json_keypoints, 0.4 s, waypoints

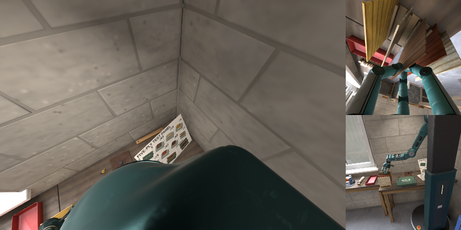R 324 502 175, 3 48 -88, -99 13 4, 0, tips 0 -10 152, 5 3 151, -5 3 151. Base. Camera 83 -46 968, 41 -37 -83, -66 -75 0
{"arm": {"points": [320.2, 444.6, 280.1, 333.9, 500.4, 174.3, 314.1, 503.1, 175.1], "thumb": [0.0, -9.8, 152.2], "index": [5.4, 3.1, 151.0], "middle": [-5.4, 3.1, 151.5]}, "base": [0.0, 0.0, 0.000]}

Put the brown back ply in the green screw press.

{"arm": {"points": [320.5, 425.2, 345.6, 347.8, 479.0, 239.2, 300.5, 485.4, 241.0], "thumb": [0.0, 15.5, 135.8], "index": [-22.6, -12.7, 127.1], "middle": [22.5, -12.8, 126.6]}}
